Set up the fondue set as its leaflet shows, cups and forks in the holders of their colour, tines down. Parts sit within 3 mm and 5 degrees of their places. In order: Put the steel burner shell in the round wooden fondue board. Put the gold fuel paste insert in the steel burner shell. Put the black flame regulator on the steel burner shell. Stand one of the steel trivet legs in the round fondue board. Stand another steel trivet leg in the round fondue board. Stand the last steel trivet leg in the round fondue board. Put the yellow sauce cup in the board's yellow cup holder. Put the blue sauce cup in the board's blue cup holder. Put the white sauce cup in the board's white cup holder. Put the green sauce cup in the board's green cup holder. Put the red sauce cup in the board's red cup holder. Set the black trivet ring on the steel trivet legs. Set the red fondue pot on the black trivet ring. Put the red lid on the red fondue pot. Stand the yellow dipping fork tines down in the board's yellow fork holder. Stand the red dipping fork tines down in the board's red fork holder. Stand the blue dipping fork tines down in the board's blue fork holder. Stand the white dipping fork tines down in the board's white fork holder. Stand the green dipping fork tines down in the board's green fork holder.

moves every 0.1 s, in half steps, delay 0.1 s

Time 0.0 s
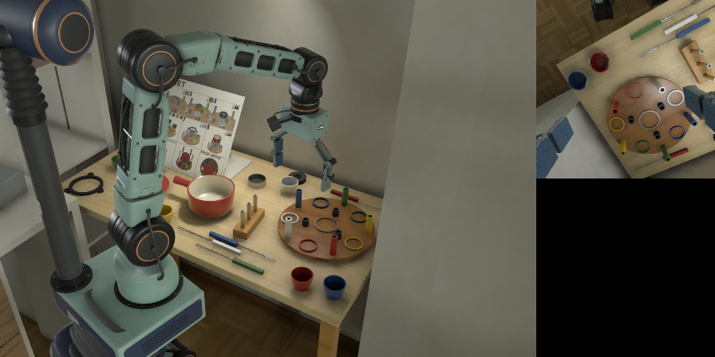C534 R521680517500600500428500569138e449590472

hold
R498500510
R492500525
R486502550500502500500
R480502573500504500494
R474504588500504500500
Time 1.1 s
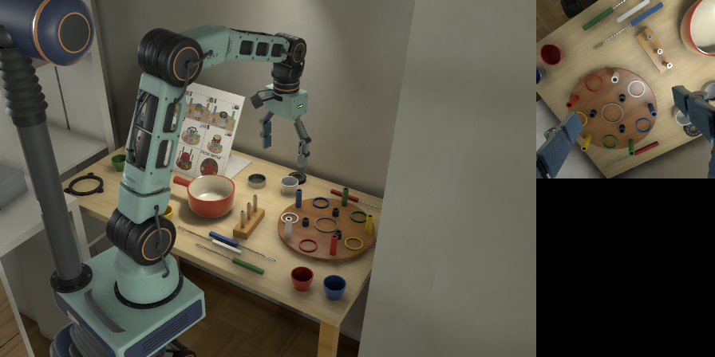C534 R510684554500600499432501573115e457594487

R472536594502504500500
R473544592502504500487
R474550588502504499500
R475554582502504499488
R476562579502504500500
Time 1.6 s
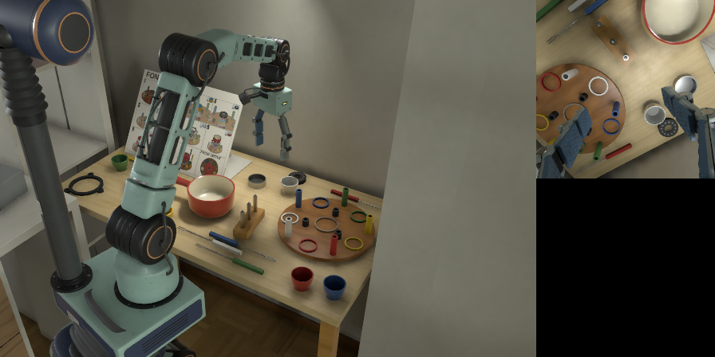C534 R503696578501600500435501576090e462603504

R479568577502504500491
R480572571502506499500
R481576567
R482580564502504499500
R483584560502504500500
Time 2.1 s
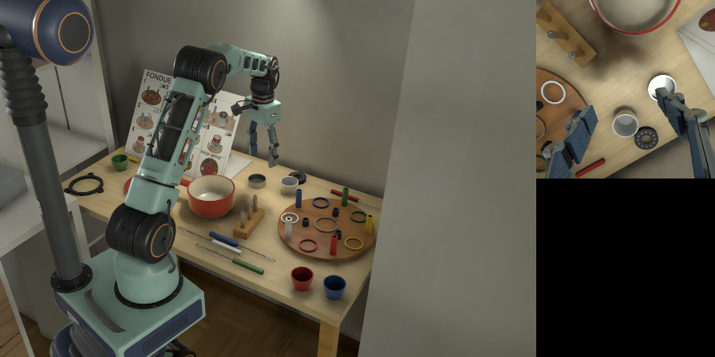C534 R497716597501600500438501579082e465616522

R485584554502504500500
R488582549502504499500
R490566539
R494546525
R497524514
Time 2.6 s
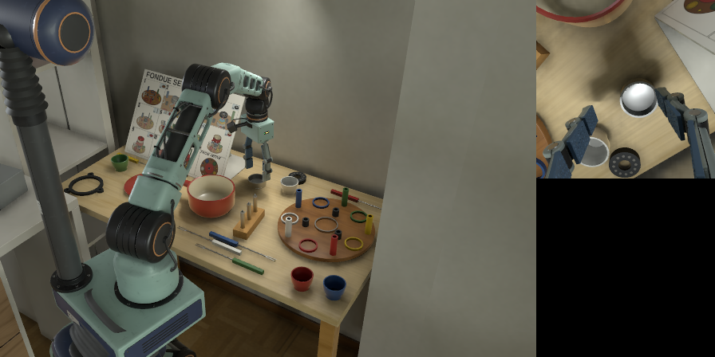C534 R494735609501600500440501580082e466630533

R499510504502502500500
hold
hold
R500500502
R500500508
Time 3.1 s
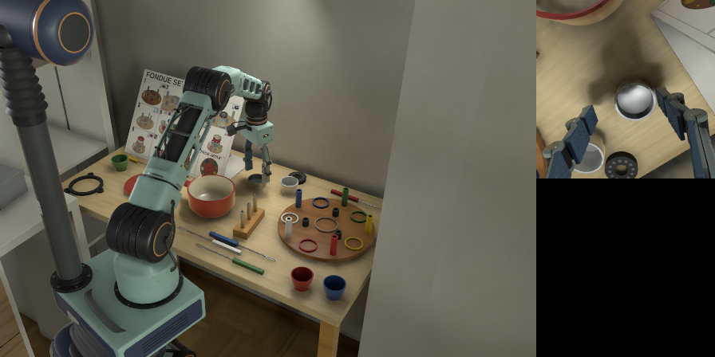C534 R494736610501600501441500581082e466631534

R501500515
R500502516
R499502514500498500500
R500500510
hold
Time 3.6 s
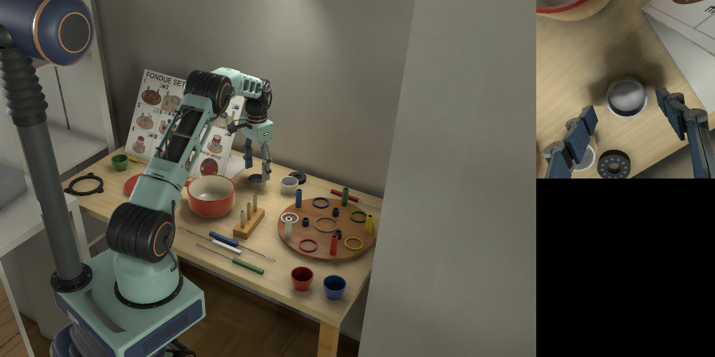C534 R494736613501600501440500580082e466634536

hold
hold
R500516500
R500532500
R500536500
R500528500
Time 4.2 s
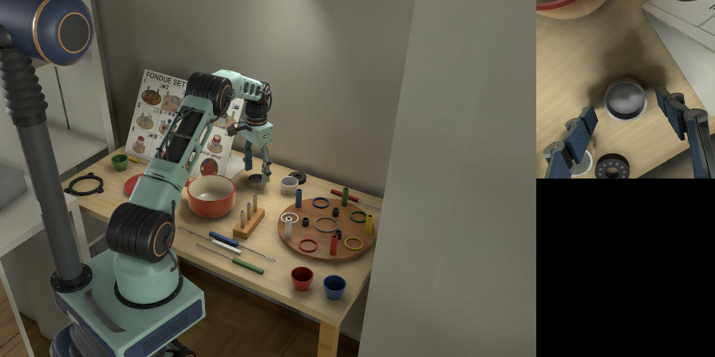C534 R494741613501600501440500580082e466636537

R500518500
hold
hold
R500498500500502500468
hold
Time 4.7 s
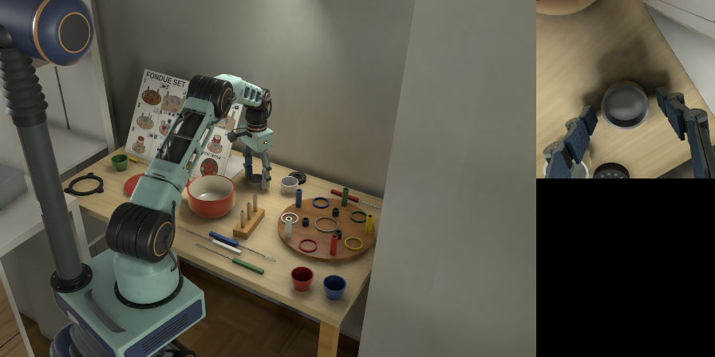C534 R494744613501600501441500580082e466638538

R500500500500500500500
hold
hold
hold
hold
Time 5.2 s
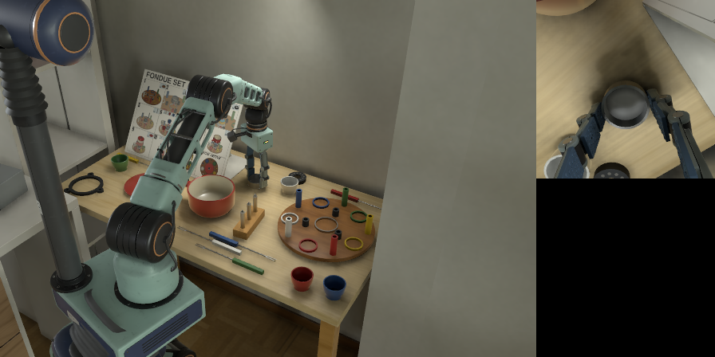C534 R494744613501600501441500581058e466638538

hold
R503484497500498500500
R506466493
R517442482500494500500
R527430467500490500500
